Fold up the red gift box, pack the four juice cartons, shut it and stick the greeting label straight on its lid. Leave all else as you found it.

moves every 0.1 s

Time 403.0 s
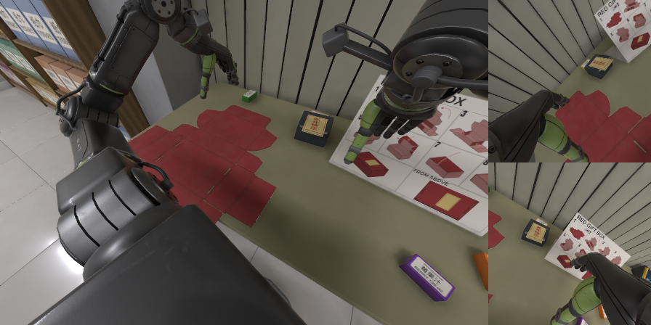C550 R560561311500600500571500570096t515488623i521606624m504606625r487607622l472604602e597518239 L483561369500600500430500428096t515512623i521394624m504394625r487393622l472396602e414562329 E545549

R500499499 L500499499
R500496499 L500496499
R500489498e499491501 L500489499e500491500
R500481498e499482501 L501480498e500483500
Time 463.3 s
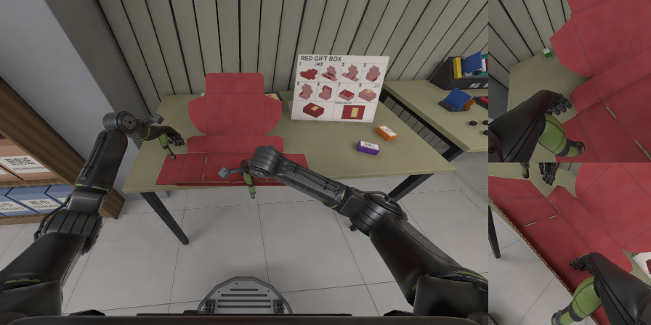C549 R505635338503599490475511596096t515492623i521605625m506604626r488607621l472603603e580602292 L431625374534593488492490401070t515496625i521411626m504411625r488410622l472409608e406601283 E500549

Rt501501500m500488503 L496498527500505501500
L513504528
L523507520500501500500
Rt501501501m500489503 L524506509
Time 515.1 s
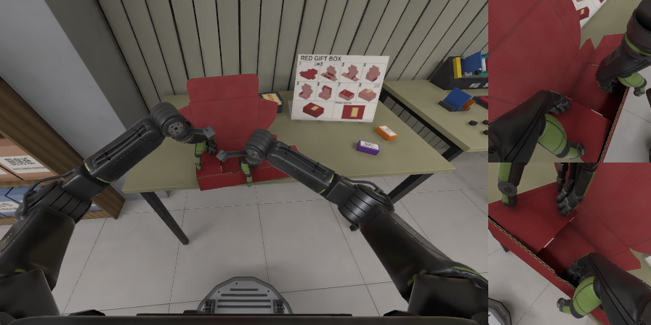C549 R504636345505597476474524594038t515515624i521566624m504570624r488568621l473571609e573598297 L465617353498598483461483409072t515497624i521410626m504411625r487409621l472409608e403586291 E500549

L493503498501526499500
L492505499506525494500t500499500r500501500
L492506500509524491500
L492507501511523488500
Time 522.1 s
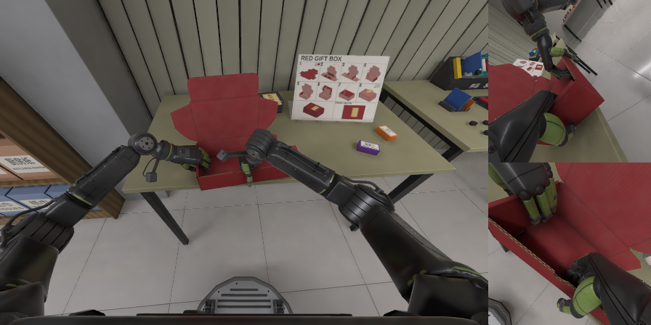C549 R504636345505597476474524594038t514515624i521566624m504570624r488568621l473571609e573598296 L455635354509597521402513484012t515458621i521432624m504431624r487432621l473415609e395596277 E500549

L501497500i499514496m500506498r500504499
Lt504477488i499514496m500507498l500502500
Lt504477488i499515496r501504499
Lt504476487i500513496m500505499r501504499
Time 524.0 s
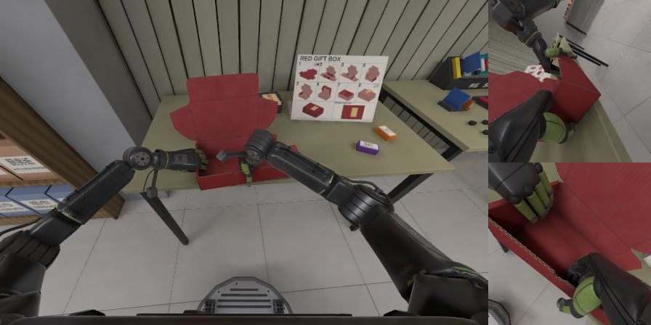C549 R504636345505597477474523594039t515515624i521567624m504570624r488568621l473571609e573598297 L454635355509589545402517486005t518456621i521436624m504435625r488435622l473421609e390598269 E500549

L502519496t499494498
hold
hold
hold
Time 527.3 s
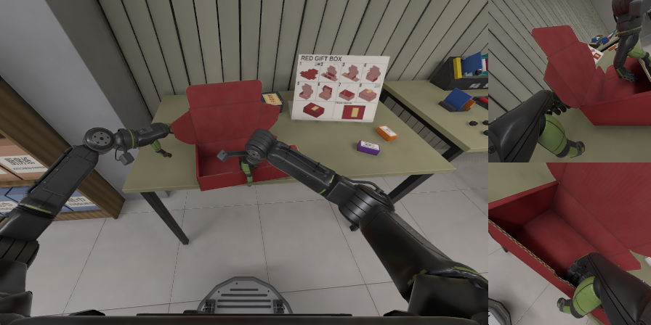C549 R504636345505597476474524594037t514515624i521566624m504569623r488568621l473571609e574598296 L438614364533589531439546436069t515495624i521411625m504411625r488411622l472409608e386593266 E500549

L525499476500490500500i501500501
L527498480500490500500
L527498482500493500500e495497492
L519498475499498501500e492494489
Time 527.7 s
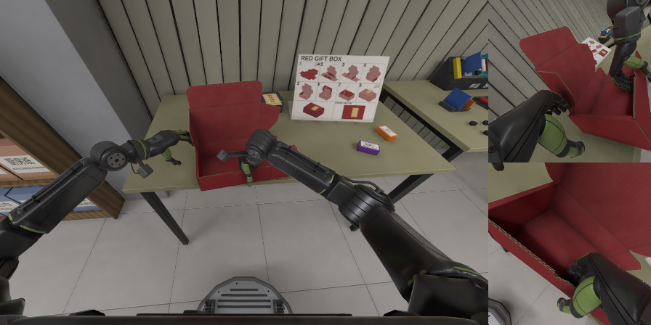C549 R504636345505597476474524594037t515515624i521566624m504569623r488568621l473571609e574598296 L448614355529589535447545428069t515495624i520412626m504411625r488411622l472409608e382592259 E500549

L510498467497502503500i503498500e488488485
L508498463493507506500i502498499
L510498463489511509500
L510498470490510509500i499500499
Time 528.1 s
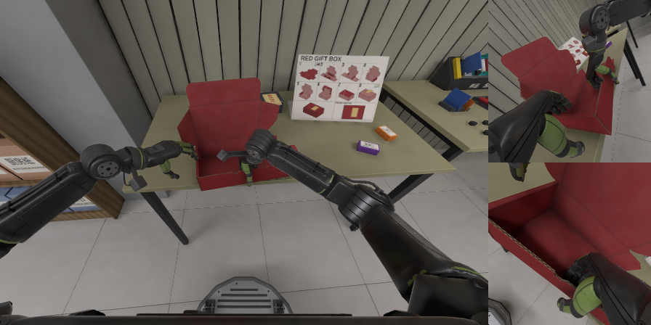C549 R504636345505597476474524594037t515516625i521566624m504569623r488568621l473571609e573598297 L451613339523595522436531430069t515495624i522411625m504411625r488411622l472409608e377585255 E500549

L507498479492507507500i499500500
L504499489495504504500
hold
hold
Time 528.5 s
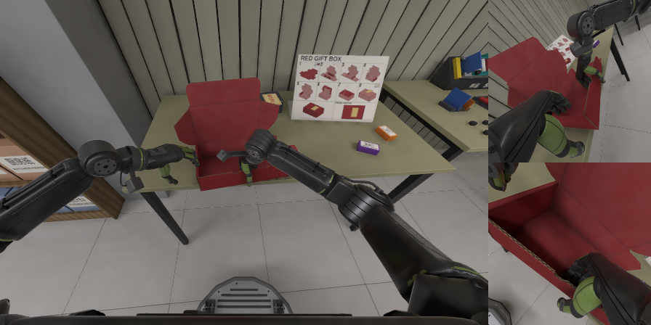C549 R504636345505597476474524594037t515516625i521566624m504569623r488568621l473571609e573598297 L452613335519597515431524432069t515495624i521411625m504411625r488411622l472409608e377584257 E500549

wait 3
L502499501
hold
L502499500
hold
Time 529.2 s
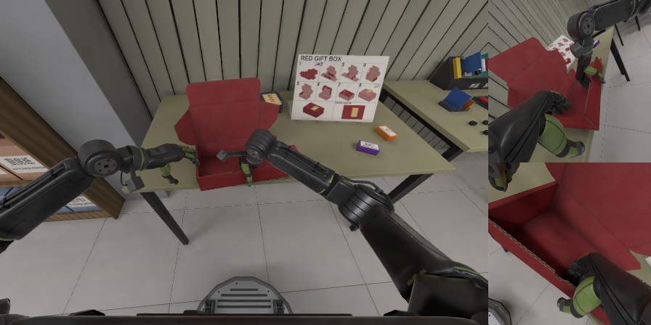C549 R504636345505597476474524594037t515516625i521566624m504569623r488568621l473571609e573598297 L452613335519597515431524432069t515495624i521411625m504411625r488411622l472409608e377584257 E500549

hold
R504508498i500507502m500506502r500501500 L507499503500503502500
R504504497t500494501i500515503m500513503r500509502l499508500 L514499506500507504500
R504496494t500481500i500528503m500520503r500521503l499521499 L521499510500510507500
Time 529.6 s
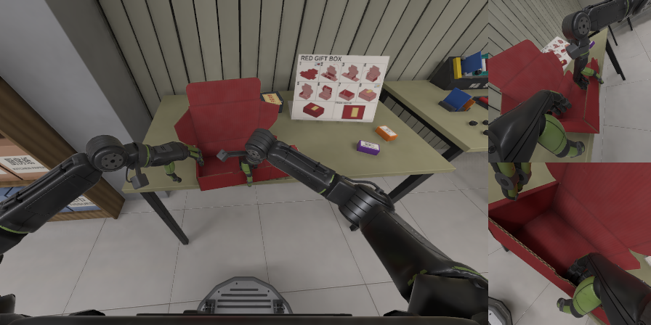C549 R505635344505597476474525593045t515513625i521570625m504575625r488574623l472575610e573598296 L456613336516598514426521437069t515495624i521411625m504411625r488411622l472409608e379586260 E500549

R505487491t501475499i500537500m500533501r500529502l499530494 L526498512500513509500
R506475491t501479497i500531497m500527499r500521499l500521494 L529497512499514510500
R506464494t500488498i500516496r500518497l501512494 L530497512499514510500
R512462501501501500500i500504499l501506497 L529497511500514510500
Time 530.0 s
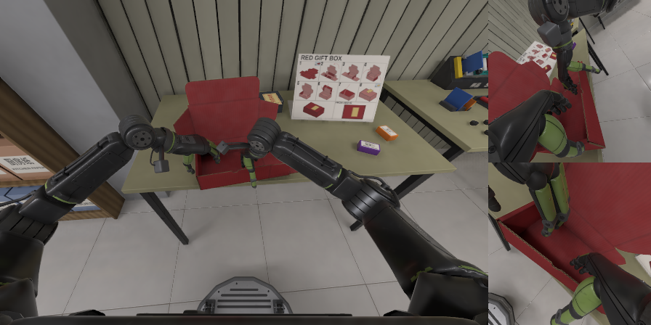C549 R507623341506597475475525594096t515488623i521607624m504606625r488602623l472602603e575595297 L468612341504599510412508454069t515495624i521411625m504411625r488411622l472409608e391589277 E500549

R521468511502501500500m500501500l501503498 L527499511500513509500
R534480523503501501500l500501500 L521506513500510507500
R544491532505502501500r500501500l500501500 L514515514500507505500
R549495536506503501500 L507523515
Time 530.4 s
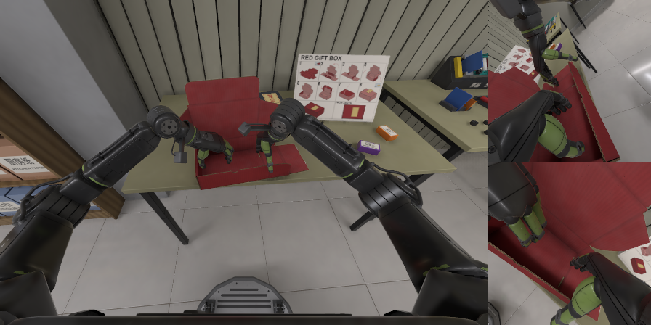C549 R522616353504598481477519595096t515488623i521605624m504606625r488607622l472605602e583590297 L475617348496600509406499467069t515495624i521411625m504411625r488411622l472409608e402588288 E500549

R549496536506502501500 L502528515
R548498536506502501500 L500529511
R544502537506502501500 L499527507
R534514537505502501500e506496499 L499523504
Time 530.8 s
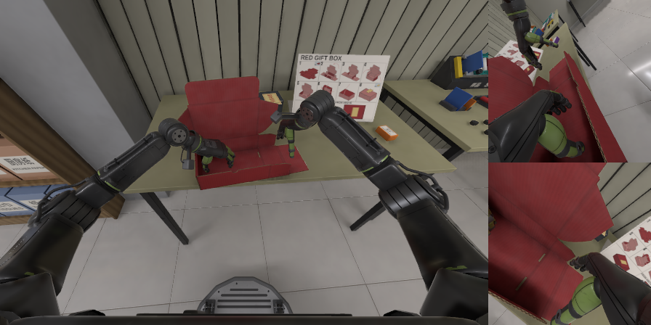C549 R542616370502599489480511597096t515488623i521605624m504606625r488607622l472603603e591587294 L475630352496600509406499466069t515495624i521411625m504411625r488411622l472409608e405593288 E500549

R524527536 L500520503
R515529530 L500515501
R507523521 L499511500
R502512509 L499506499
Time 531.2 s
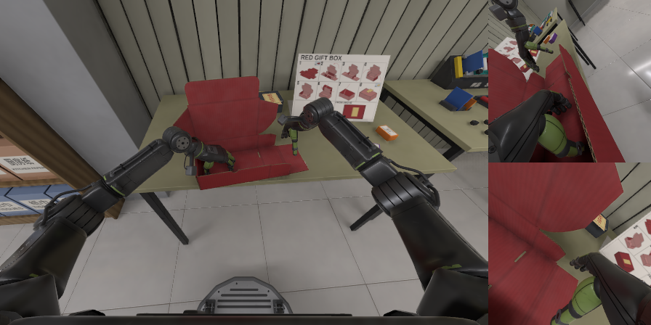C549 R549628381502599489481511598096t515488623i521605624m504606625r488607622l472603603e588587296 L475636353496600509406499466069t515495624i521411625m504411625r488411622l472409608e406596286 E500549

R499503501 L500503498
R499500499 L500503498
hold
Lt501500500
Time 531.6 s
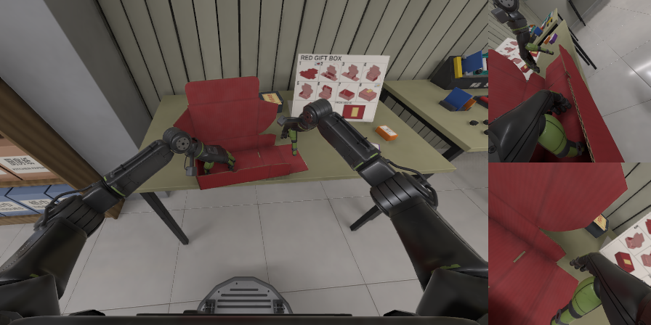C549 R548628382502599490481510598096t515488623i521605624m504606625r488607622l472603603e588588297 L475636353496599510406500466070t515496624i521411625m504411625r488411622l472409608e406596286 E500549

hold
Lt501500500
hold
R499499499
hold
Li500499500
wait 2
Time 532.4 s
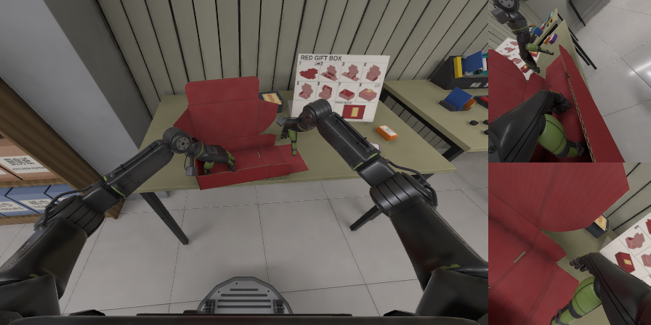C549 R548628382502599490481510598096t515488623i521605624m504606625r488607622l472603603e587588297 L475636353496599510406500467070t515496624i521411625m504411625r488411622l472409608e406596286 E500549

R499505501501500500500
R497512503
R497517503501499500500 Li501498500
R498517501 L499502499
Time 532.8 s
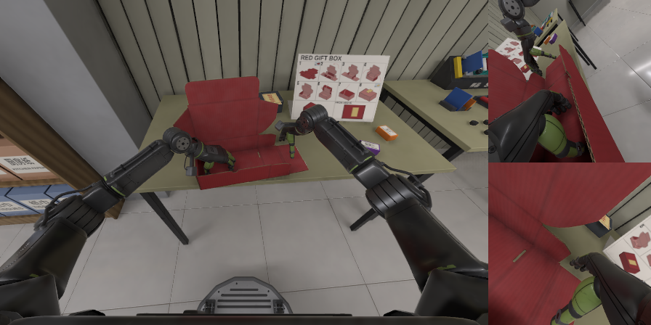C549 R547634383502600491480509598096t515488623i521605624m504606625r488607622l472603603e586589296 L475636353496599510406500467070t515496624i521411625m504411625r488411622l472409608e406596286 E500549

R499512496
R501505491 L500502498
R504502486500502500500 L500502497500502500500
R505501483500504500500 L499502496500504500500
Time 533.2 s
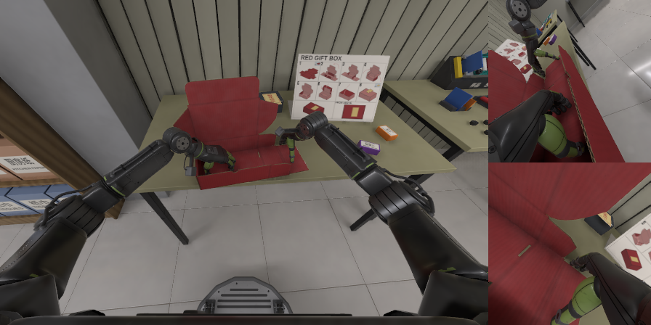C549 R548636379502600493482508598096t515488623i521605624m504608625r488607622l472603603e588592294 L475636353497599510405500469070t515496624i522410625m504411625r488411622l472409608e406596286 E500549

R505501481499504500500m500498501 L499502497500504501500
R504501481499505500500 L498502497500504501500i499500500
R504501481499505500500m500497501 L498502497500505500500
R504501480498505500500 L498502497500505500500i499501500
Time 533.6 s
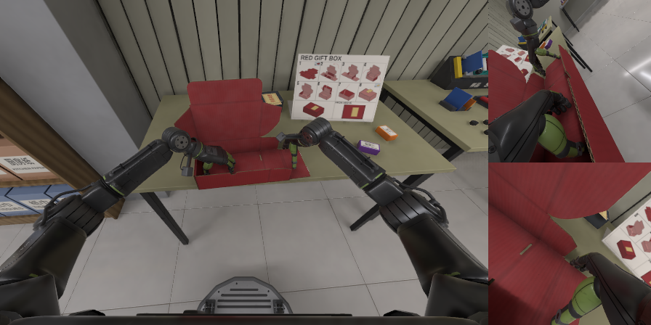C549 R549636372501600493488507599096t515488623i521606624m504608625r488607622l472603603e593595289 L475636352497599510403500475071t515496624i521409625m504411625r488411622l472409608e406596287 E500549

R503501481498506500500m500496501 L498502496500506501500
R503501481499506500500i500499500 L498502496499506500500
R503501483499505500500m500496501 L499502497499505500500i500502501
R503500487498504500500m500496501 L499502497500504501500
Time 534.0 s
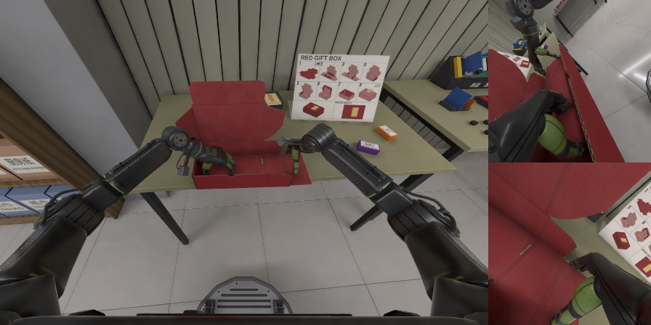C549 R550636365500600493496507600096t515488623i521604625m504607625r488607622l472603603e597597285 L475636351498599510401500483071t515496624i521410625m504411625r488411622l472409608e406595287 E500549

R501496494498503500500 L499504498
R500491500i500503499 L499506498
R500486503m500499500 L499508498
R500485502m500502499 L498510499t500499500
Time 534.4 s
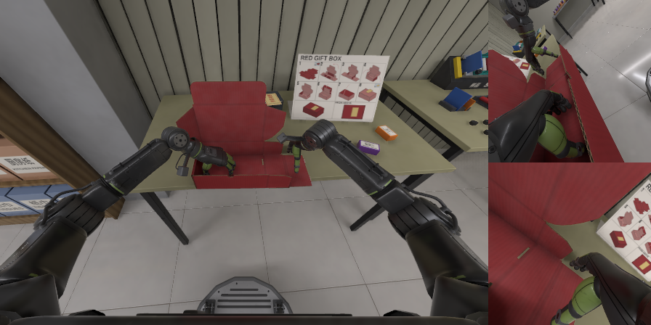C549 R551632365500600492498508600096t515488623i521604625m504604626r488607622l472603603e597596286 L475636351499599511401501484071t515497624i521411626m504411625r488411622l472409608e406595287 E500549

R499491501i500502499
hold
hold
R500499500
Li500501499
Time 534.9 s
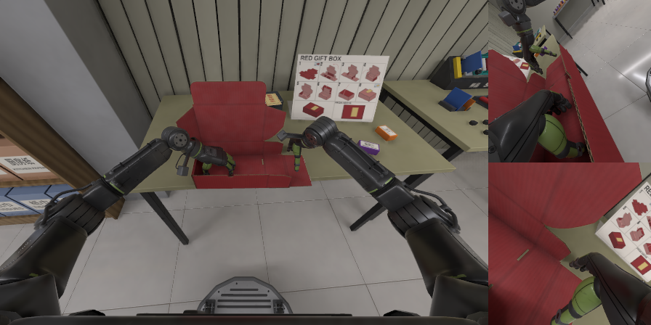C549 R550631366500600491498509600096t515488623i521602626m504606625r488607622l472603603e597595287 L475636352499599511401501484071t515497624i521411626m504411625r488411622l472409608e406595288 E500549

hold
Lt499498501
R500499501 Li501501500
Lt499497501
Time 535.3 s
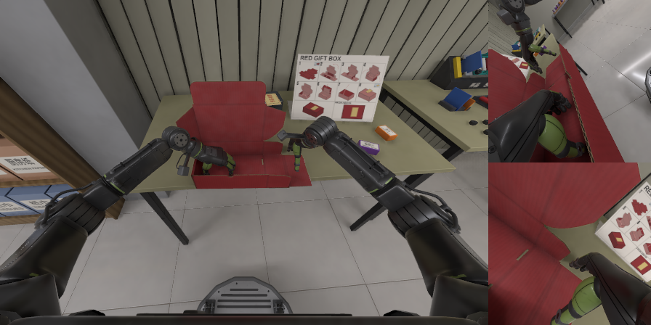C549 R551631366500600491498509600096t515488623i521602626m504606625r488607622l472603603e597595287 L474636352498599510401499484071t515497625i521411625m504411625r488411622l472409608e406595288 E500549

hold
L498510498t499497500i500501501
hold
R500497500500499503500t500511501i500491500m500488500r500488500l500490505e505497499
R502493501499497510500 Li500501501
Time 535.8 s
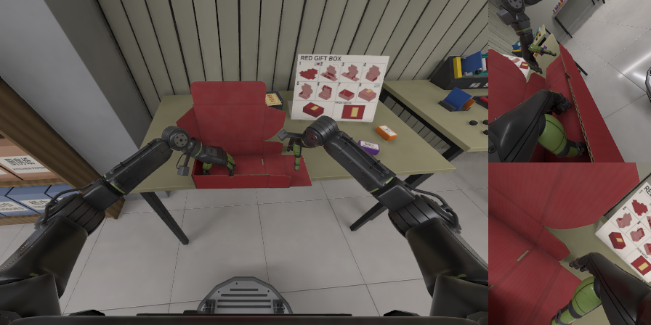C549 R551630366498600491497509600096t515490623i521600626m504604625r488604622l472602604e598594287 L475636352498599511401500484071t515496625i521411625m504411625r488411622l472409608e407595288 E500549

R505489504498496516500t500513501i500491499m500488500r500489500l500490505
R506486508497495522500t500506501i500502500m500499500r500495500l500497501 Lt499497500
R499488514498495520500t501520500i500493500m500495500r500495500l500498501 Lt499496500
R487495521499497512500t500506500i500496500m500498500
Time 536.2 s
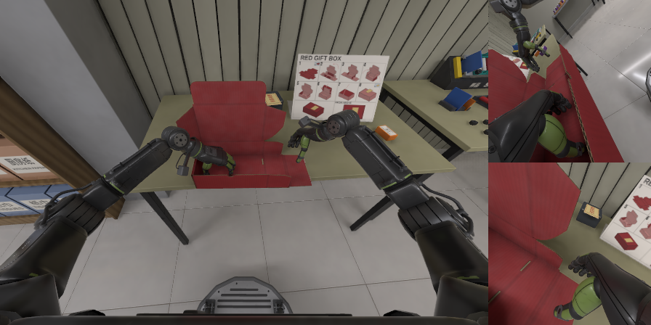C549 R551625369472595487488510599073t515505625i521593626m504594625r488592622l472592608e600593285 L474636352499599511401500484071t515497624i521411626m504411625r488411622l472409608e406595288 E500549

R478500519499499506500t501519499i500487500m500493500
R475501509t500497500i501500500m500498500
R481500501501500500500t500492500i500503500
R491499499
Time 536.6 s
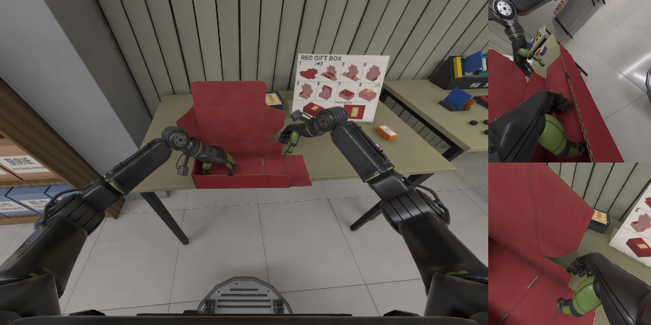C549 R542625374467593486486510599061t515511625i521587626m504589625r488590622l472592608e593594290 L475636352499599511401500484070t515496624i521411626m504411625r488411622l472409608e407595288 E500549

Lt499496500
hold
hold
R500501492500500499500 Lt499495501i501501500
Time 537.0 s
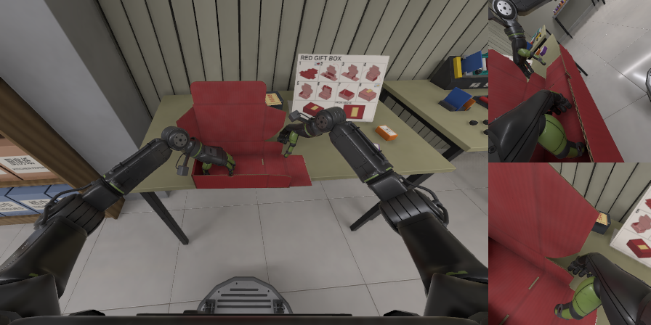C549 R541625374467593487486509599069t515505625i521589626m504589625r488590622l472592608e593594290 L475636352499599511401501484070t515496624i521411626m504411625r488411622l472409608e406595288 E500549

R499503482500499497500
R496505473500497494500
R491507468501496492500
R483508469501496491500
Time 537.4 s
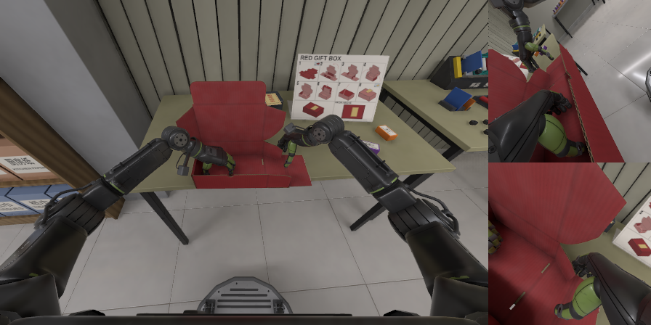C549 R538628362477596487483509598070t515505625i520591626m504589625r488590622l472592608e597596285 L474636352498599511401500484070t515496625i521411625m504411625r488411622l472409608e406595288 E500549

R475509472501496489500i501498500
R467507480502495487500
R463505488502494486500 Lt499494500
R462502498502494488500i501498500
